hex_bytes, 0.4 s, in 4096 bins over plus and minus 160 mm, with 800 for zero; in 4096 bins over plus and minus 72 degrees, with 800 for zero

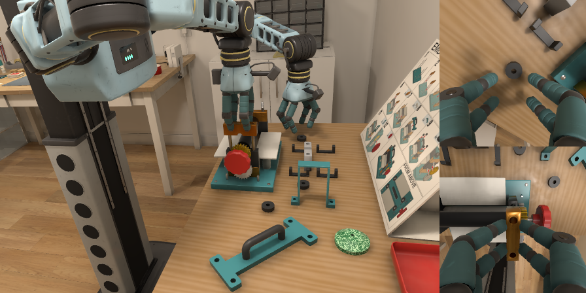R 15 301 686, -1 100 -1, -23 -1 -97, 11, tips 19 -13 130, 19 14 130, -19 14 130, -19 -14 130. L 189 412 887, -1 100 0, -90 -1 -44, 38, tips 18 27 131, 19 -27 131, -19 -27 131, -19 27 131. Base. Camera 1257, -5 46 89, 99 10 0

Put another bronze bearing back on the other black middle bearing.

800800858800800800FEC8008008008008008008008008008008008007FD8047FD800800800A8B800800800800800800800800800800800800800800800
